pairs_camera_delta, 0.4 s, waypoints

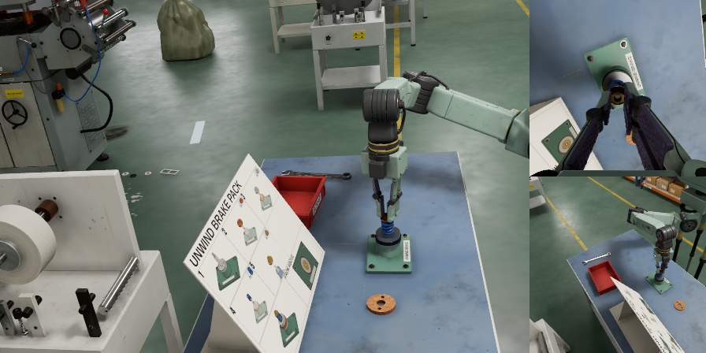R 270 73 1377, 13 89 44, 84 14 -53, 16. Base. Camera 830, -13 -89 -44

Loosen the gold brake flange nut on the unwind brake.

position x=-1 y=+0 z=+1 rotation rx=+0.2 ry=-0.2 rz=-0.1 grip=+10 | base forward=+0 left=+0 turn_left=+0.0
